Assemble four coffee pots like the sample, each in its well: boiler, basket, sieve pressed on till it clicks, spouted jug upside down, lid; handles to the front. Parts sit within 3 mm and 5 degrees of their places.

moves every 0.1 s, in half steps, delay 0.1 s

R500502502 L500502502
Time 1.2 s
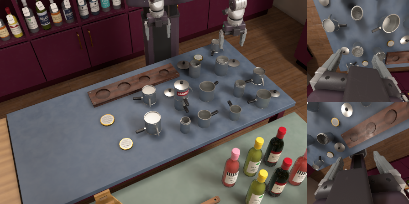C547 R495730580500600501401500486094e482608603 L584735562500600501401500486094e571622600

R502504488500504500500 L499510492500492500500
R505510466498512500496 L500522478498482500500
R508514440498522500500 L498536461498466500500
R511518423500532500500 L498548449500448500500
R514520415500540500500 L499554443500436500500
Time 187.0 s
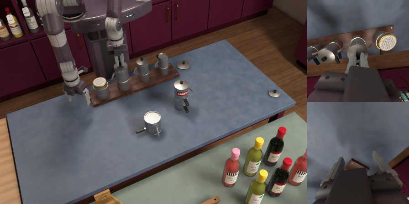C547 R396770509501600500406501534087e396643516 L446747549500600500400500491013e459630581

hold
hold
hold
L499502502500500500521
R504500502500498500500
R514498498500486500500
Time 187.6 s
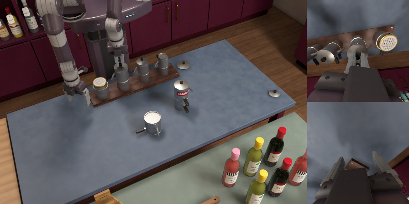C547 R396770509501600500406501534087e396643516 L446748549500600500400500491031e459630581

R526496493500470500503 L502502501
R538494492500454500500
R540494491500446500500
R528496494501462498500
hold
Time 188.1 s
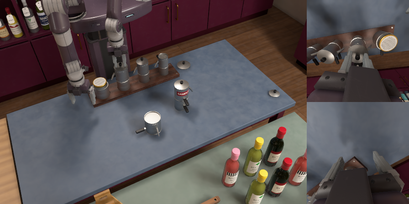C547 R403768507500600500400500504090e402642515 L446748549500600500400500491034e459630581

R501502503501498498500
hold
hold
hold
Re497500501
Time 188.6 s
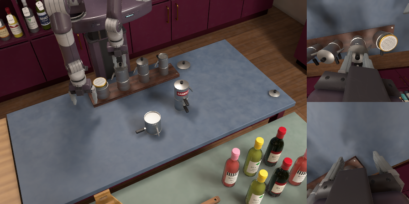C547 R405768507501600501400501497090e403642514 L446748549500600500400500491034e459630581

hold
Re499500506
Re500500504
Re500500504
R509498500500486500500 L501494503
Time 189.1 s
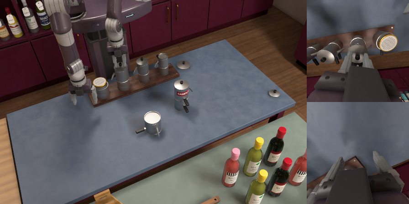C547 R405768507501600501400501497090e403642514 L446748549500600500400500491034e459630581

R522496495500462500500 L501482503
R530496493500448500504 L501476503
R528496494500452500500 L504478502
R522496495501464498500 L504482500
R515496496503470499500 L506486501
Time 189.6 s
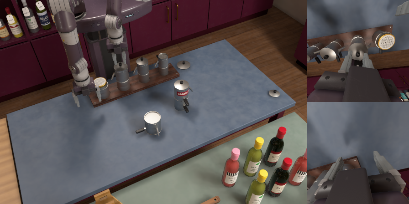C547 R410767505500600500406500467094e408641514 L447743549500600500400500491034e460627583

R516498495503470499500e508502506 L508488502e510494512
R516500495501470498500e506500514 L508490502
R519496498501468498500e507498517 L513490504e513496515
R516484499502472501500 L521492502
L522498500
